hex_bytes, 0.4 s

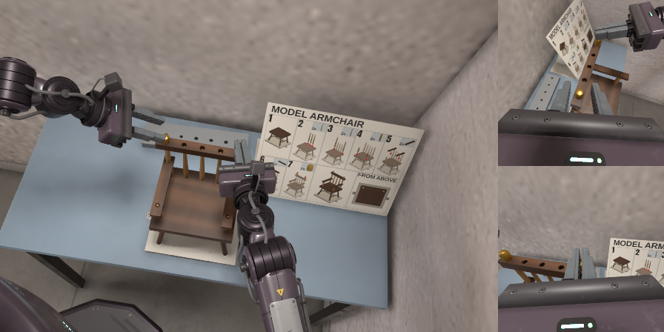R 67 814 445, -12 30 95, 99 0 12, 3. L -108 793 466, 80 60 9, 12 -1 -99, 32. Base. Camera 1191, 9 89 44, 99 -10 0

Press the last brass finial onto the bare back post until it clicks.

6F47F18537FA8177F2F127FE8027F8800800800B4A800800800
